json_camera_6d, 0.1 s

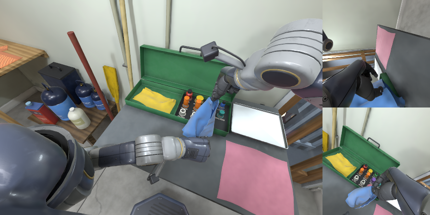R 166 -32 414, -15 60 79, 30 -73 61, 0, tips 15 45 123, 16 60 124, 6 44 65, -10 42 58, -22 41 53. L 137 136 497, 34 -11 93, -90 -34 29, 18, tips 15 -24 124, 15 -69 125, 7 -44 74, -10 -40 66, -21 -39 60. Base. Head 22 50. Camera 588, 0 -64 -77
{"right": {"position": [0.166, -0.032, 0.414], "rotation": [-0.943, -0.324, 0.071, 0.297, -0.731, 0.614], "gripper": 0.000, "thumb": [0.015, 0.045, 0.123], "index": [0.016, 0.060, 0.124], "middle": [0.006, 0.044, 0.065], "ring": [-0.010, 0.042, 0.058], "little": [-0.022, 0.041, 0.053]}, "left": {"position": [0.137, 0.136, 0.497], "rotation": [-0.285, 0.935, 0.212, -0.896, -0.338, 0.288], "gripper": 0.018, "thumb": [0.015, -0.024, 0.124], "index": [0.015, -0.069, 0.125], "middle": [0.007, -0.044, 0.074], "ring": [-0.010, -0.040, 0.066], "little": [-0.021, -0.039, 0.060]}, "base": [0.000, 0.000, 0.000], "head": [0.385, 0.872]}

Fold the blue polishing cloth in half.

{"right": {"position": [0.166, -0.032, 0.414], "rotation": [-0.943, -0.324, 0.071, 0.297, -0.731, 0.614], "gripper": 0.000, "thumb": [0.016, 0.047, 0.123], "index": [0.016, 0.056, 0.123], "middle": [0.006, 0.044, 0.065], "ring": [-0.010, 0.042, 0.058], "little": [-0.021, 0.041, 0.052]}, "left": {"position": [0.143, 0.135, 0.499], "rotation": [-0.301, 0.927, 0.224, -0.884, -0.359, 0.300], "gripper": 0.018, "thumb": [0.015, -0.024, 0.124], "index": [0.016, -0.070, 0.126], "middle": [0.007, -0.044, 0.074], "ring": [-0.010, -0.041, 0.066], "little": [-0.021, -0.039, 0.060]}, "base": [0.000, 0.000, 0.000], "head": [0.385, 0.872]}
